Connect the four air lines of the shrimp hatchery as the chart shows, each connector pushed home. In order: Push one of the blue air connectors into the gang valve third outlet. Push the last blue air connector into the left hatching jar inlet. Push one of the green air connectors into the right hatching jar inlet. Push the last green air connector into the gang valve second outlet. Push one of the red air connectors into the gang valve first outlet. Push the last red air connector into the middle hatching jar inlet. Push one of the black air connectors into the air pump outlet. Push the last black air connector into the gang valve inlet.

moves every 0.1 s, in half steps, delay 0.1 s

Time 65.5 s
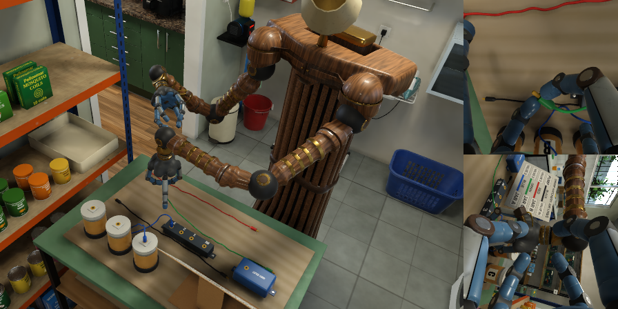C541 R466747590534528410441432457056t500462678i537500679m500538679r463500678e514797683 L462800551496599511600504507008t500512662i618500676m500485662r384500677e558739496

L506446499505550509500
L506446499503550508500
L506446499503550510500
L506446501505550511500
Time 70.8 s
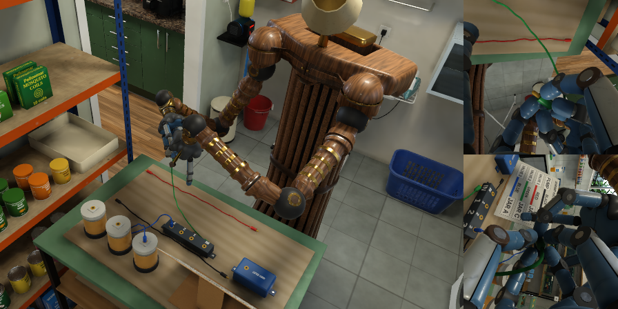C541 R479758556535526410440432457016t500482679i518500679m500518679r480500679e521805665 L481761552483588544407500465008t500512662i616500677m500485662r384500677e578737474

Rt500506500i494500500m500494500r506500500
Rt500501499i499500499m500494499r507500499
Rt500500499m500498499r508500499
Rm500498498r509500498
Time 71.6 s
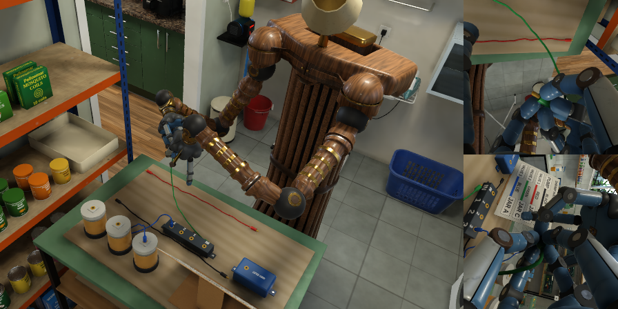C541 R479758556535526410440432457011t500484679i516500679m501515680r484500682e521805665 L481761551484588544406500465007t500512662i616500677m499485662r384500677e578737474

Rt500526482i462500472m499461470r543500467
Ri464501473
Ri465501474
hold
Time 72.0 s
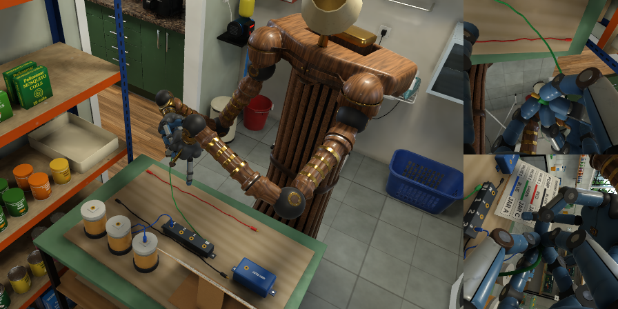C541 R479758556535526410440433457007t500486678i513500678m500513679r486501681e521805665 L481761551484588544406500465007t500511661i616500677m499485662r384500677e578736474

hold
hold
hold
hold
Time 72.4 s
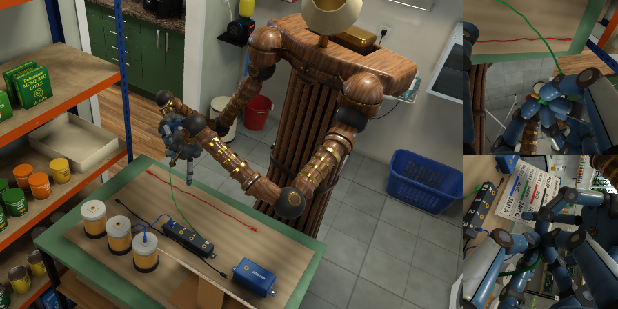C541 R479758556535526410440433457007t500486678i513500678m500513679r486501681e521805665 L481761551484588544406500465007t500511661i616500677m499485662r384500677e578736474

hold
Lt499495497m503513491
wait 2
Lt500498498m502507495
Lt500500499m500501500
Lt500501500m500499500
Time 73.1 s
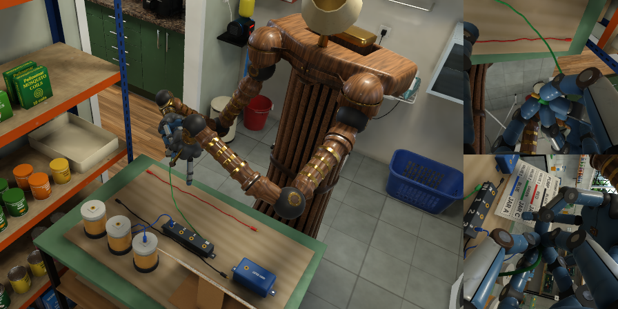C541 R479758556535526410440433457007t500486678i513500678m500513679r486501681e521805665 L481761551484588544406500465008t500512661i616500677m498484663r384500677e578736474

Lt500502500m500499500
Ri466500475r541499467 Lt500503501m501498500
Lt500504501m501497500
Lt500512502i512500493m502492500r487500494
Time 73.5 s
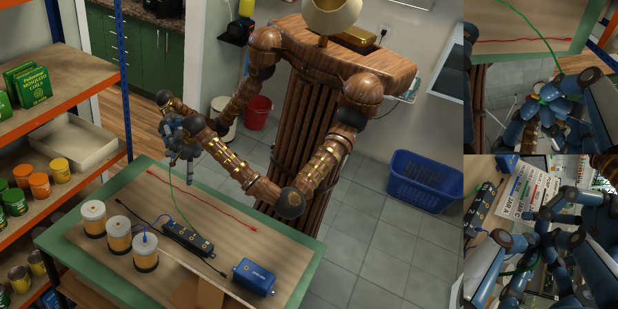C541 R479758556535526410440433457007t500486678i513500678m500513679r487500680e521805665 L481761551484588544406500465012t500513660i616500677m498482663r384500677e578737474

Lt500514502i517500491m502491500r480500489
Lt500513503i523500486m501494500r481500489
Rt500520487i473500482m501469478r534499476 L504500500t500506502i516500489m500499500r487500491
Lt500499501i510500492m500502501r486500490
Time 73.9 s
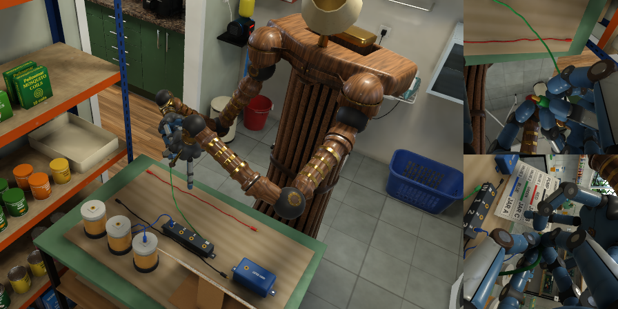C541 R479757557535526410440432457007t500486678i513500678m500513679r487500680e521805666 L481762551484588544406500465034t500528663i639500663m500474662r371500671e578737474

Rt500523485i469500478m501465475r537499472 Lt500496500i505500496r484500487
Rt500525483i466500475m501462471r540500469 Lr481500485
Li505500496m500501500r480500483
L506492497i503500497r480500483
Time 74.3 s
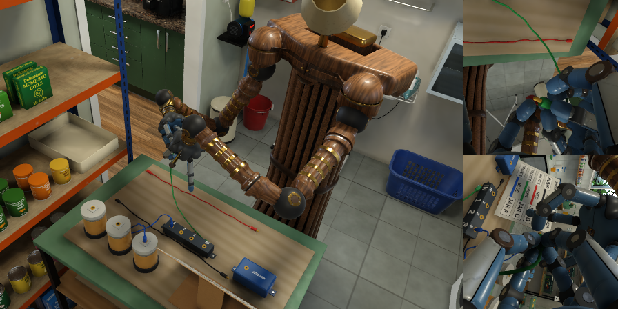C541 R479757557535526410440433457007t500486678i513500678m500513679r487500680e520805666 L481762551484589544406500465028t500524663i644500659m500476663r368500669e578737474

L509484487r480500482
L507466469i503500498r481500482
L499442450i504500496r484500484
Rt500523484i469500478m501465474r537499472 L478434441i502500498r486500485e491450489
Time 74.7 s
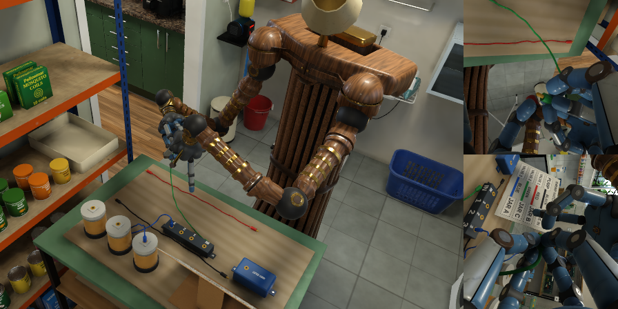C541 R479757556535526410440433457007t500486678i513500678m500513679r487500680e521805665 L481755544484588544406500465028t500524663i645500658m500476663r353500656e580733472

Rt500518488i476500484m501472481r530499479 L446442442i501500499r498500497
L421456451r502500502
L407468464r504500504
L426478478
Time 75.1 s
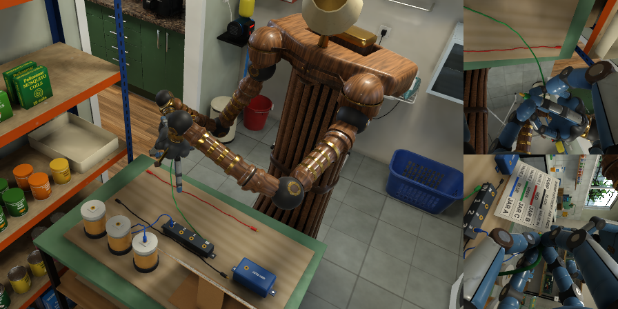C541 R479758556535526410440433457007t500486678i514500678m500513679r487500680e521805665 L465745533485588545406501466028t500524663i646500657m500476663r355500658e570721476

L469490491r498500498
hold
hold
hold
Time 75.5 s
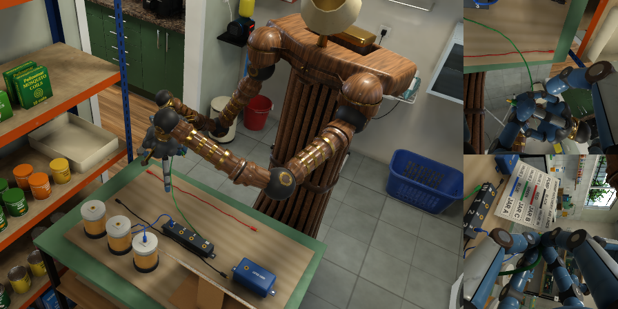C541 R479757556535526410440432457007t500486678i514500678m500513679r487500680e521805665 L461744531484588545406500465028t500524663i646500657m500476663r356500659e567719478

hold
L500500502
L500500504
L502500502
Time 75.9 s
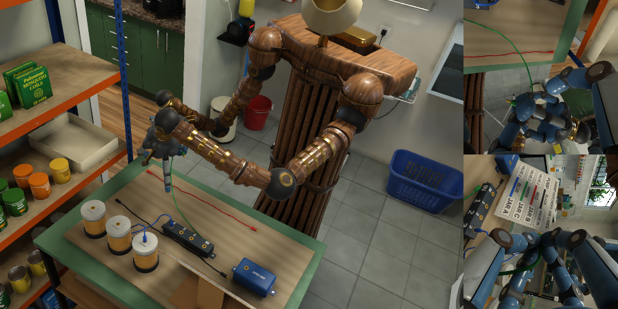C541 R479758556535526410440433457007t500486678i514500678m500513679r487500680e521805665 L460744532484588544406500465028t500524663i646500657m500476663r356500659e567719479

hold
hold
hold
R498482516510502501500
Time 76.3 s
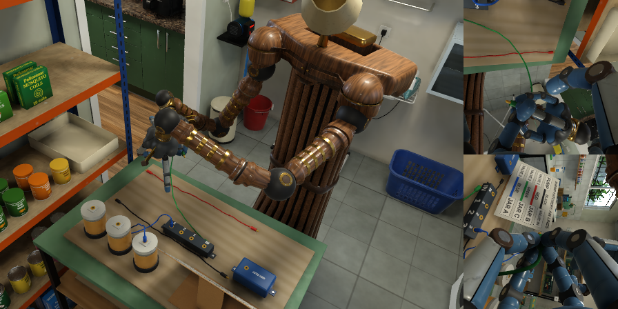C541 R479757556535526410440432457007t500486678i514500678m500513679r487500680e521805665 L460744532484588544406500465028t500524663i646500657m500476663r356500659e567719479

R491466531520504502500
R484452541526504505500t500521486i472500481m502469477r533500476
R481444544530504505500t500525483i468500477m502464473r538500471e394426553
R484438541530504505500t500526482i466500475m502462471r539500469
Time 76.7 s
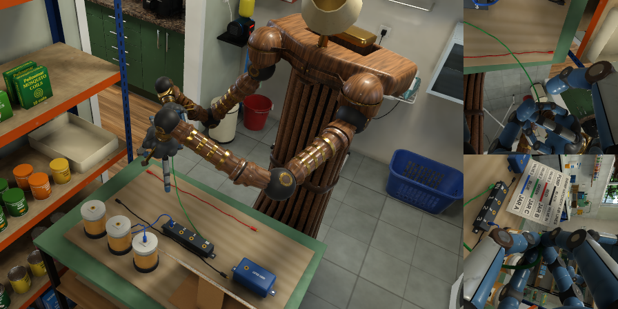C541 R475749565531544416440440447007t500486678i514500678m500512679r487500680e502793676 L460744532484588544406500465028t500524663i646500657m500476663r356500659e567719479

R483436532530506503500
R481434530530506503500
R479434528530506505500
R479432526530506505500
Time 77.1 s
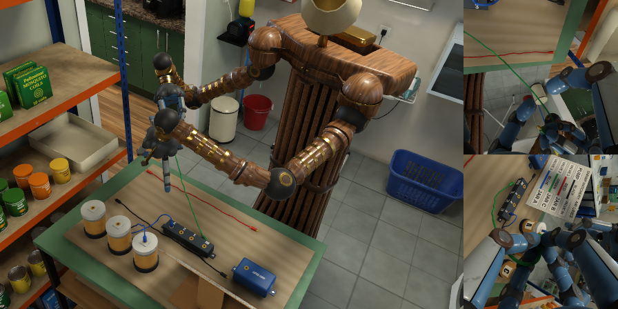C541 R469735572526564427439452437007t500486678i514500678m500512679r487500680e479770685 L460744532484588544406500465028t500524663i646500657m500476663r356500659e567719478

R479432526530508505500e420374520
R479430526529508507500e430370515 Le498494502
R477428526531508507500e437368503
R477428526531508507500t500523485i467500476m499465474r537500472e448366501
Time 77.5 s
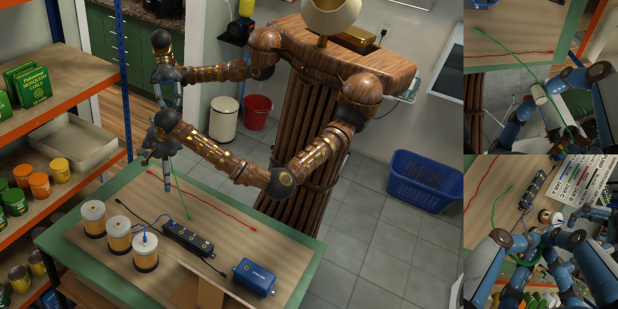C541 R463720579518580443437465431007t500486678i514500678m501512679r487500680e463740688 L460744532484588544406500465028t500524663i646500657m500476663r356500659e567719478

R482438522527508507500t500519488i472500481m499471480r532500478e465372510
R486452519522506504500t500518489i474500483m500472481r530500479e482386518
R495472512512504503500e494432515
hold
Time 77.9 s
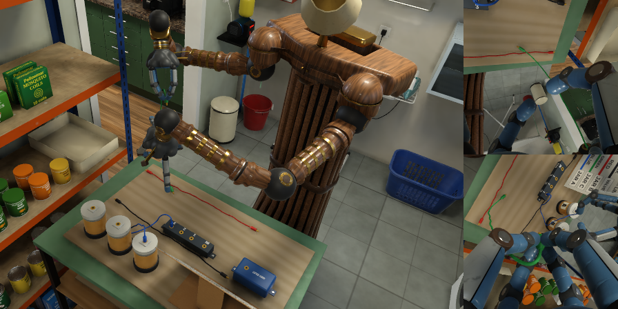C541 R459710583512589456435474429007t500485678i514499678m500512679r487500680e458716691 L460744532484588544406500465028t500524663i646500657m500476663r356500659e567719478

hold
hold
hold
hold
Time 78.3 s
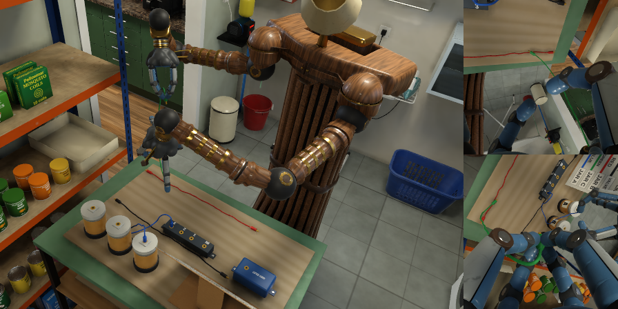C541 R459711583512589456435474429007t500485678i514499678m500512679r487500680e459716692 L460744532484588544406500465028t500524663i646500657m500476663r356500659e567719478

hold
R506498499
hold
hold
hold
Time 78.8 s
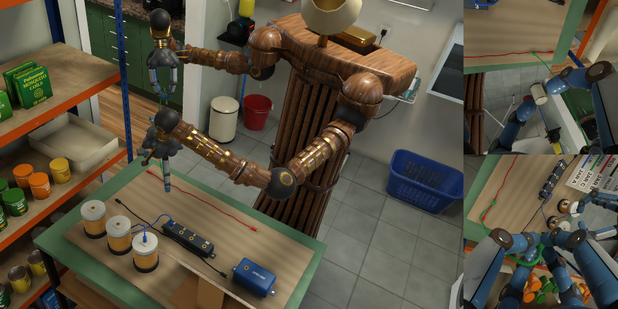C541 R459711583512589456435474429007t500485678i514499678m500512679r487500680e458716691 L460744532484588544406500465028t500524663i646500657m500476663r356500659e567719478

R491502471504510496500e493458493 L513506495
R478508437509520493500e487414489 L523514488
R469510416513526493500t500520487i472501481m500470479r532500477 L530520483
R461512407513530493500t500522486i469501478m500467476r535500474e473428433 L530522481
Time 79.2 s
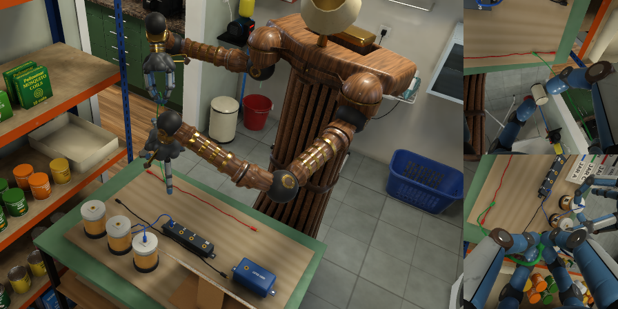C541 R454713572511591461425481436007t500485678i514500678m500512679r487500680e455703687 L464747530483588544406500465028t500524663i646500657m500476663r356500659e571722475

R460514401513530493500t500524484i466500475m500464473r539500471e474436423 L526520485
R460514405513532493500t500525483i464500473m500463471r540500469 L521514490
R459514407513534495500 L514506497
R459514407513534495500
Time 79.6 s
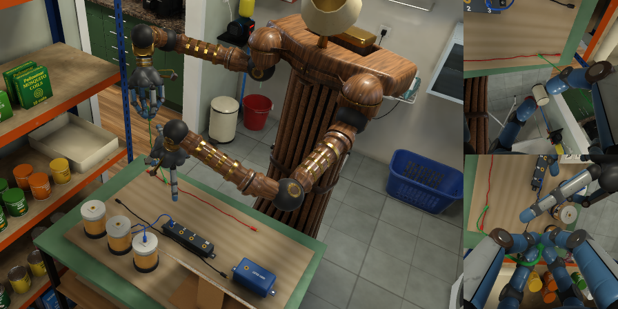C541 R445717550509595469411493454007t500486678i514499678m500512679r487500680e450691667 L468751527483588544406500465028t500524663i646500657m500476663r356500659e575725473

R462512404512532497500e487466390
R462512402512532499500e494466387
R462512404512534499500e500474385
R460516405510534499500e505482380
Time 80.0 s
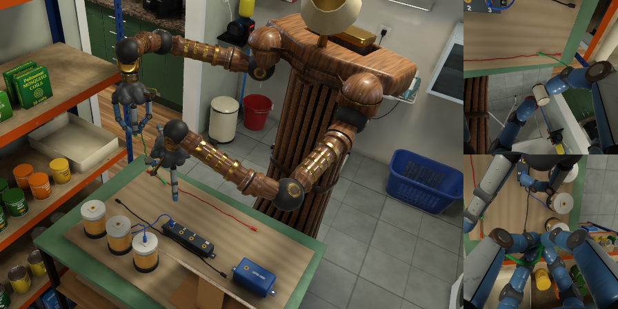C541 R435720529506597478403501477007t500486678i514500678m500512679r487500680e449684643 L468751527484588544406500465028t500524663i646500657m500476663r356500659e575725473

R455528411510534501500e510490384
R452542425510534501500e513500391
R447558446510534501500e514514409
R443572468510534503500e512526427
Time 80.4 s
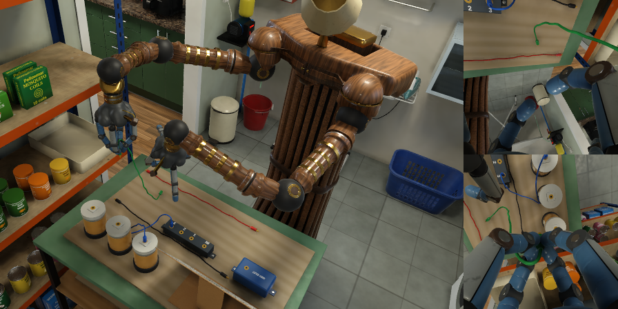C541 R424730513503599486400503503007t500486678i514500678m500512679r487500680e452683621 L468751527484588544406500465028t500524663i646500657m500476663r356500659e575725473

R445582486510534505500e508536443
R446586498510534505500e507540450
R447588503510534505500e509538451
R450588501510534505500e514538443
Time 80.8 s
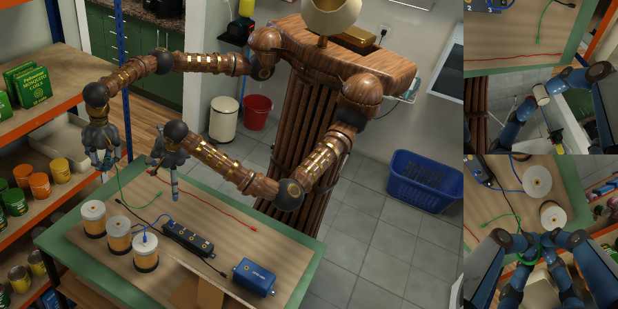C541 R411749511499600494404501528007t500486678i514500678m500512679r487500680e454691611 L468751527484588544406500465028t500524663i646500657m500476663r356500659e575725473

R450588499510534505500e517548429
R452588499510532505500
R464588502509526507500
R476586503505518507500
